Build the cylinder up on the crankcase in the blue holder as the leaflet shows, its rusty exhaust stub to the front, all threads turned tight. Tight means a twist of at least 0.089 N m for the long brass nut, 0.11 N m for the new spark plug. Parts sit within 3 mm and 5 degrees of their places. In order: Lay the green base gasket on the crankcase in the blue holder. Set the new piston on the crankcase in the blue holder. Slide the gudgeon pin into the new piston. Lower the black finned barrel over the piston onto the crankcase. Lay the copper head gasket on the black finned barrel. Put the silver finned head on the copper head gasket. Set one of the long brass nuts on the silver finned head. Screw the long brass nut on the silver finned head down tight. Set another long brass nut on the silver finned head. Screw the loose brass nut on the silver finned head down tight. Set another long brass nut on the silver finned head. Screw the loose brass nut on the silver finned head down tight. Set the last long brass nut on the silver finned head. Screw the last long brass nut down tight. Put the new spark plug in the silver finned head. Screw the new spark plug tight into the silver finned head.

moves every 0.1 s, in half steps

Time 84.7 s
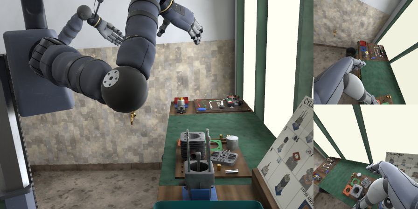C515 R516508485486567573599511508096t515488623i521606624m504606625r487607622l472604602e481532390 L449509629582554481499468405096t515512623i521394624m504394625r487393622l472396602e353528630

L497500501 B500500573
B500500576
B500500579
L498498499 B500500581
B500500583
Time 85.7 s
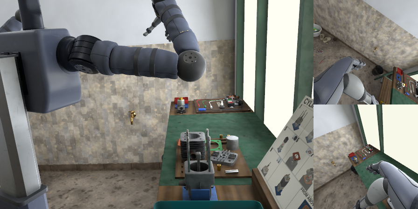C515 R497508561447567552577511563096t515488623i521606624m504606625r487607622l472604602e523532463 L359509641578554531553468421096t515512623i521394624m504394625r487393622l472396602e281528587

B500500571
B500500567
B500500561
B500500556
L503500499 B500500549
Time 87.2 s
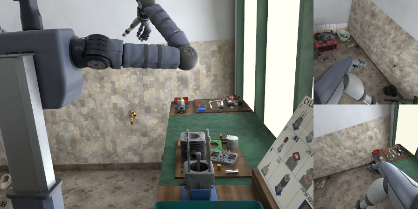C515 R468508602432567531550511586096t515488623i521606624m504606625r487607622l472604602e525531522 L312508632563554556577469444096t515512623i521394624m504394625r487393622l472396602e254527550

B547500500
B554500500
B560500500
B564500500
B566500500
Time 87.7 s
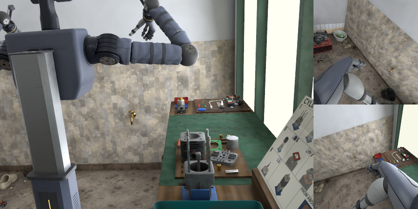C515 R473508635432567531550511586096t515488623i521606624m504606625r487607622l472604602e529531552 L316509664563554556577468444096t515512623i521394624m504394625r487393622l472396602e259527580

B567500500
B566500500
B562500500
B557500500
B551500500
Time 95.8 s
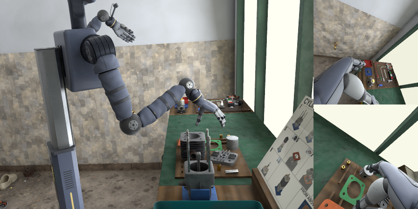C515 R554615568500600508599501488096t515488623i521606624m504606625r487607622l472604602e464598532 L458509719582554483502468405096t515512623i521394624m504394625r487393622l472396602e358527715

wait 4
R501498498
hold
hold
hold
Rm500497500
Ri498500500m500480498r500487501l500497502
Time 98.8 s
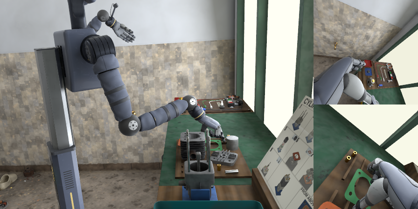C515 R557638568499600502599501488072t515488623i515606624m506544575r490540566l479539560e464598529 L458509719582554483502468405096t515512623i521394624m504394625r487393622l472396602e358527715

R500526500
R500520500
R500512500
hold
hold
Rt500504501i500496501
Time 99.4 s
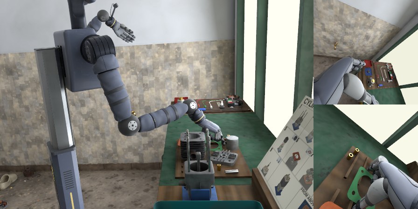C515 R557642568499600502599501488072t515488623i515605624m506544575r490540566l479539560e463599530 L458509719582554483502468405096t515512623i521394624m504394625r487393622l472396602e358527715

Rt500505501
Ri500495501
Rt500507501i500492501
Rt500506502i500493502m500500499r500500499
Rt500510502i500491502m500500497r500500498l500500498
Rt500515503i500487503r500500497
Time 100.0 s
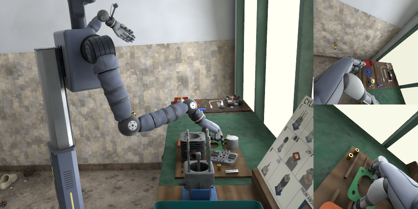C515 R557641568499600502599501488065t515492624i515600625m506544573r490540565l479539559e463599530 L458509719582554483502468405096t515512623i521394624m504394625r487393622l472396602e358527715

Rm500500497r500500497l501500497
R500498500m500500497r500500497
R500486500t500513502m500500497r500500497l501501497
R500470500m500500497r500500497
R501458498
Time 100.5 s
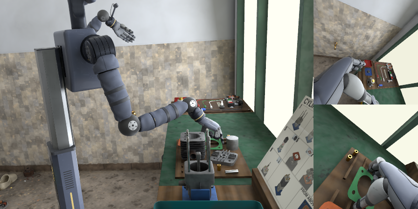C515 R557638568499600502599501488064t515493624i515600625m506544568r491540561l480540555e463598530 L458509719582554483502468405096t515512623i521394624m504394625r487393622l472396602e358527715

R501454498m500500497r500500497l500500498
R507448494500498500500
R516446485500494500500m500500497r499501498l500500498
R529448460496486500500
R539458434491478500500m500501498r500501499l500501499
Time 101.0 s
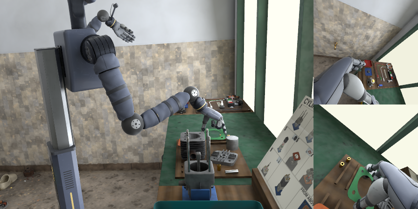C515 R560625564499600500600501493064t515493624i515600625m506544564r490540558l479540552e468596526 L458509719582554483502468405096t515512623i521394624m504394625r487393622l472396602e358527715

R540478417489472499500
R533500407489468499500
R519522405487468499500m500500499r499501499l500501499
R504536409488470497500
R485540427493476497500
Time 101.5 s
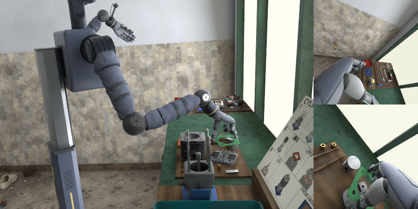C515 R567626540502599489598500521064t515493624i515600625m506545563r490541557l478541551e470589506 L458509719582554483502468405096t515512623i521394624m504394625r487393622l472396602e358527715

R471538447495482498500r500502499
R476532471496490498500
R489526491
R496516500
R499506502
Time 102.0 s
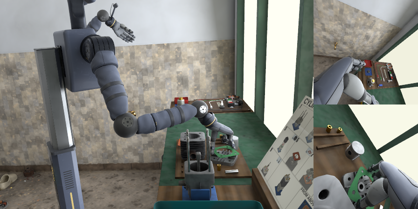C515 R563634532504599487596500529064t515493624i515600625m506545563r490543556l478542551e464588500 L458509719582554483502468405096t515512623i521394624m504394625r487393622l472396602e358527715

hold
hold
R500508500496500498500
R499514502495500498500
R497516501496500498500
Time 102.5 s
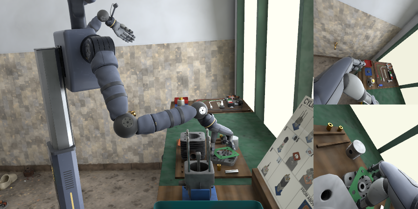C515 R563635532505599485596500529064t515493624i515600625m506545563r490543556l478542551e464589501 L458509719582554483502468405096t515512623i521394624m504394625r487393622l472396602e358527715

R497512501498500499500
hold
R500502500
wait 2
Rt501510502i500490502
Rt500503501i500497501
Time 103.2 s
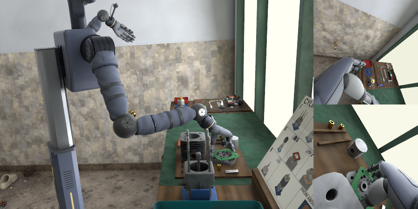C515 R562637532505599484596500529066t515492624i515601625m506545563r490543556l478542551e463589501 L458509719582554483502468405096t515512623i521394624m504394625r487393622l472396602e358527715

Rt500499500i500501500
Rt500498500i500502500
Rt500498499i500502499
Rt500497499i500504499
Ri500505498m500499505r500498504l500500503
Ri500506498m500499506r500499504l500499503
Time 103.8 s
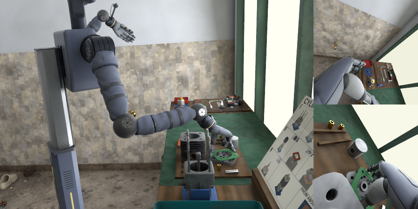C515 R562637532505599484596500529070t515488623i515603625m506544565r490542558l478541553e463589501 L458509719582554483502468405096t515512623i521394624m504394625r487393622l472396602e358527715

Ri500503499m500500506r500498507l501498506
Rm500500506l500499503
Rm500500505r500500503l500500503
Rm500499504r500500502l500500502
Rr500500502
Rm500500501
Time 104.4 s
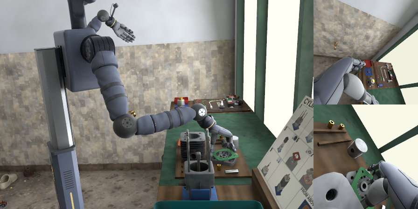C515 R562637532505599484596500529072t515488623i515605624m506543574r490541565l478540558e463589501 L458509719582554483502468405096t515512623i521394624m504394625r487393622l472396602e358527715

Rr500500501l501500501
Rr500500501
Rl500499501
Rl500499501
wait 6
R500498500
R500486500504500502500
R502476496510500502500
R503480488519500506500
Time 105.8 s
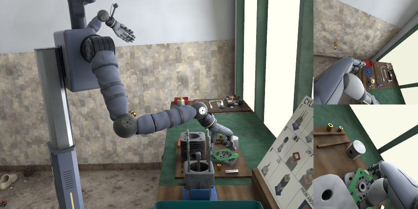C515 R563634532505599487596499529072t515488623i515605624m506544574r490540566l479539560e464589500 L458509719582554483502468405096t515512623i521394624m504394625r487393622l472396602e358527715

R505490480528500511500
R507494475534500511500
R509496471537500510500
R510498469536500512500
R509500471536500512500
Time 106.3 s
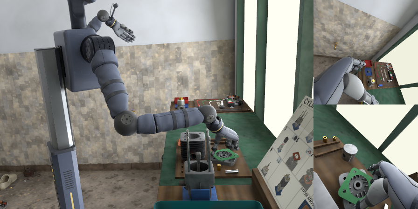C515 R564633527494598518596500529072t515488623i515605624m506544574r490540566l479539560e466584494 L458509719582554483502468405096t515512623i521394624m504394625r487393622l472396602e358527715

R509498476533500510500
R507498479527500508500
R505498485520500505500
R502500490514500504500
hold
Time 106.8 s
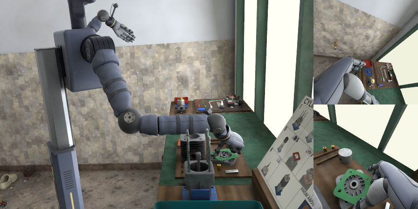C515 R565632523488591540596500530072t515488623i515605624m506544574r490540566l479539560e470583495 L458509719582554483502468405096t515512623i521394624m504394625r487393622l472396602e358527715

hold
R500500500500500500500
hold
R500502500
R499514497500502500500
R497526497
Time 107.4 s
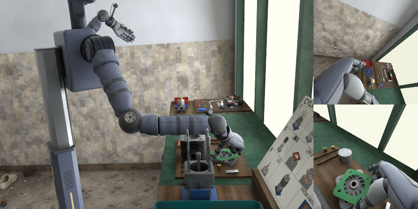C515 R565633522488591541596500529072t515488623i515605624m506544574r490540566l479539560e470583495 L458509719582554483502468405096t515512623i521394624m504394625r487393622l472396602e358527715

R497526497
R498520499
R500512500
hold
hold
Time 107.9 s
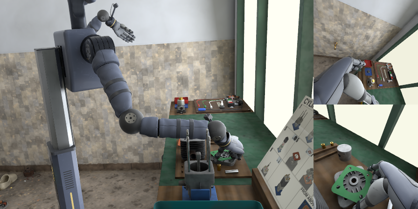C515 R565638522488591541596500529072t515488623i515605624m506544574r490540566l479539560e470584497 L458509719582554483502468405096t515512623i521394624m504394625r487393622l472396602e358527715

hold
Rt500509501i500496501
hold
Rt500508501i500495501
Rt500503501i500493502
Rt500507502i500488503m500500498r500500498l500501498
Rt500513502i500485503m500500497r500500497l501500497
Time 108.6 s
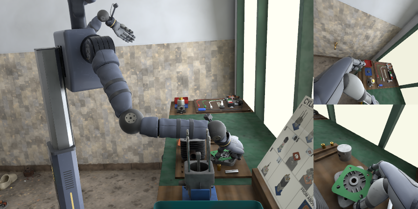C515 R565638522488591541596500529065t515493624i515601625m506544574r490540566l478539559e470584497 L458509719582554483502468405096t515512623i521394624m504394625r487393622l472396602e358527715

R500490500t500515503m500500497r500500497l501501497
R500476500m500500497r500500497l501501497
R502458496m500500497r500500497
R502444490500502500500t501514502m500500497r500500497l500500498
R502428481500510500500m500500497r500500497l500500498
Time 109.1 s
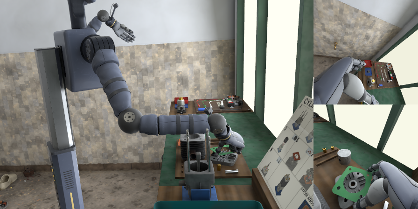C515 R566629521488591541596500528064t515494625i515600625m506544569r490540561l479540555e470582493 L458509719582554483502468405096t515512623i521394624m504394625r487393622l472396602e358527715

R500414471502520501500
R492408464502530501500m500500497r500501497l500501498
R486412458502534501500
R480422458502536501500m500500497l500501498
R477432459502536501500t500514502m500501498r499501499
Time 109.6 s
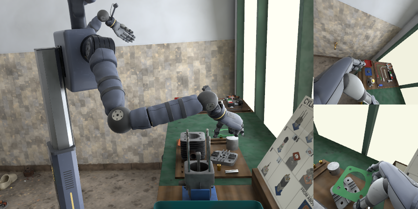C515 R563606511500590543600500501063t515494624i515600625m506544564r490541557l478541552e461578484 L458509719582554483502468405096t515512623i521394624m504394625r487393622l472396602e358527715

R474442460502536501500
R472448461502536501500
R471452463502538501500r500501499
R471456463500538500500
R469460462500536500500
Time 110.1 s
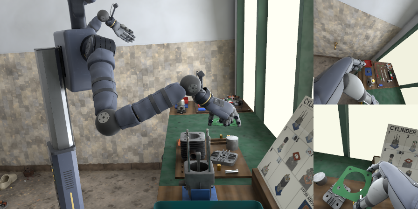C515 R556592500515590541594500466064t515494624i515600625m506545563r490542556l478541551e451579483 L458509719582554483502468405096t515512623i521394624m504394625r487393622l472396602e358527715

R466464463502536501500
R466466463502536501500
R466470463500536500500
R466472465501536498500
R465474466503536499500
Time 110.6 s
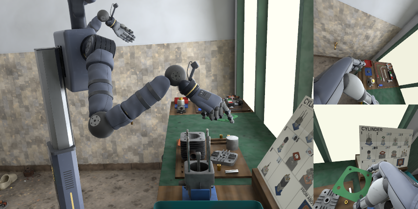C515 R547583490529589535577500436064t515494624i515600625m506545563r490543556l478541551e445582485 L458509719582554483502468405096t515512623i521394624m504394625r487393622l472396602e358527715

R465478466502536501500
R464480464500536500500
R463482466500536500500
R462486467500536500500
R465488466500536500500
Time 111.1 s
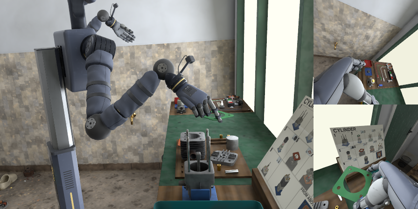C515 R538577480540588524551500414064t515494624i515600625m506545563r490543556l478541551e441584487 L458509719582554483502468405096t515512623i521394624m504394625r487393622l472396602e358527715

R464490468500536500500
R463494470501536498500
R461498469501538498500
R461502469500538500500e488506508
R462506472500536500500
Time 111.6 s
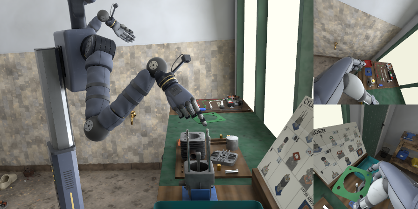C515 R527576471547588509518500402064t515494624i515600625m506545563r490543556l478541551e438587491 L458509719582554483502468405096t515512623i521394624m504394625r487393622l472396602e358527715

R463514474500534500500
R468520479500530500500
R474522484500524500500
R483520490500514500500
R489516495500506500500
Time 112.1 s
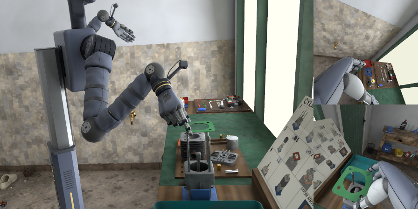C515 R520580465549587497494501400064t515494624i515600625m506545563r490543556l478541551e435589495 L458509719582554483502468405096t515512623i521394624m504394625r487393622l472396602e358527715

hold
hold
hold
R501508498498502499500
R500516496
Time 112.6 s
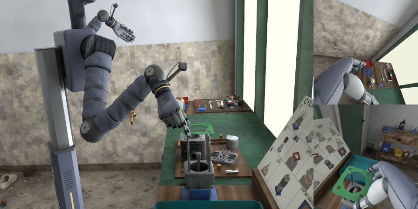C515 R519582465549587496492500400064t515494624i515600625m506545563r490543556l478541551e433590496 L458509719582554483502468405096t515512623i521394624m504394625r487393622l472396602e358527715

R499518497t499514502
R501512498
R500510500501500498500e491500500
R500510500
R500510500
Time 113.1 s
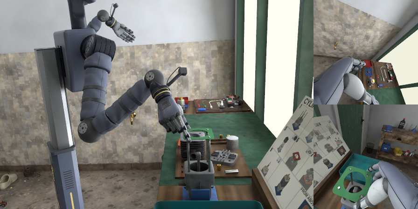C515 R519586464549587496491500400064t514494624i515601625m506545563r490543556l478541551e431590497 L458509719582554483502468405096t515512623i521394624m504394625r487393622l472396602e358527715

R500508500
R500506500
hold
hold
hold
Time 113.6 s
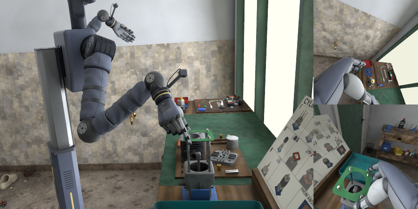C515 R519587464549587496491500400064t514494624i515601625m506545563r490543556l478541551e430591498 L458509719582554483502468405096t515512623i521394624m504394625r487393622l472396602e358527715

R500516500
R500536500
R500550500
R500554500e474504519
R498556499e475504517
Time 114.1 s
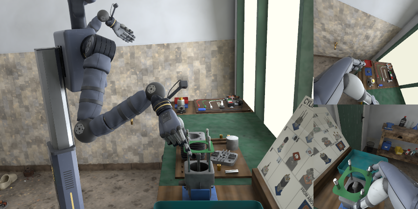C515 R519599464549587496491500400064t514494624i515601625m506545563r490543556l478541551e426592502 L458509719582554483502468405096t515512623i521394624m504394625r487393622l472396602e358527715

R498556499e476504518
R500556500e476496504
R500554500t501514502e476488491
R500544500e483492494
R500530500e492498503
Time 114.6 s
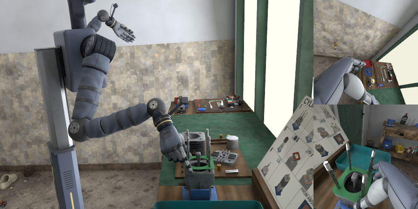C515 R519612464549587496491500400064t514494624i515601625m506545563r490543556l478541551e420591503 L458509719582554483502468405096t515512623i521394624m504394625r487393622l472396602e358527715

R499520502e496502505
R500516500
hold
R500502500
hold
hold
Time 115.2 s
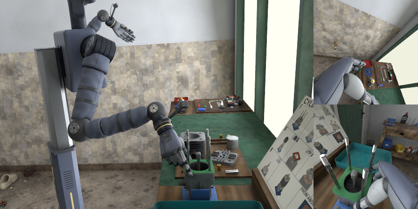C515 R519615464550587496491500400064t515494624i515600625m506545563r490543556l478541551e419592504 L458509719582554483502468405096t515512623i521394624m504394625r487393622l472396602e358527715

hold
hold
Rt500507501i500494501
Rt500499500i500499500
Rt500498500i500501500
Rt500498500i500502500
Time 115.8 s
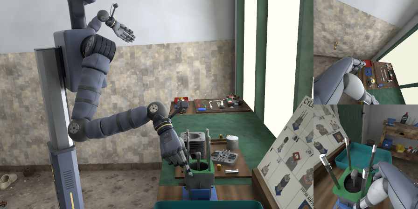C515 R519615464549587496491500400068t515491624i515603625m506545563r490543556l478541551e419592504 L458509719582554483502468405096t515512623i521394624m504394625r487393622l472396602e358527715

R500500500t500498499i500503499
Rt500497499i500504499m500499503r500499502l500499501
Ri500503499m500500506r500497503l501497503
Ri500503499m500500506r500498506l501498505
Rm500500506r500499504l500499503
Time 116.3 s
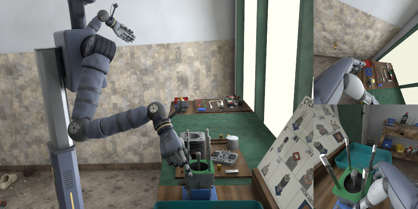C515 R519615464549587496491500400072t515488623i515606624m506544569r490540561l479539555e419592504 L458509719582554483502468405096t515512623i521394624m504394625r487393622l472396602e358527715

Rm500499505r500500503l500500502
Rr500500502l500500502
Rm500500502r500500502
Rr500500502l501500502
Rr500500502l501500502
Rr500500502
Rl500500501
Rr500500501
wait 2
